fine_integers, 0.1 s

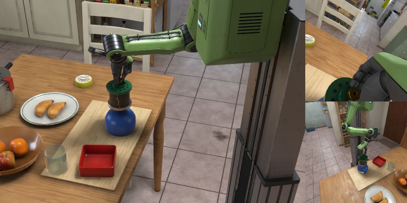R 311 -434 247, 8 -4 -100, -47 -88 0, 22, tips 15 27 124, 24 65 125, 7 65 125, -10 40 66. Base. Camera 411 947 1086, -14 -82 -56, -99 16 1
31064,-43411,24697,30298,-7537,1276,2249,1542,2723,12397,2385,6492,12503,663,6452,12543,-997,4023,6583,0,0,0

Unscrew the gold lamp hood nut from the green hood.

31119,-43506,24677,30688,-5943,727,2181,1542,2623,12397,2385,6592,12503,662,6431,12536,-996,4033,6562,-22,-1,0
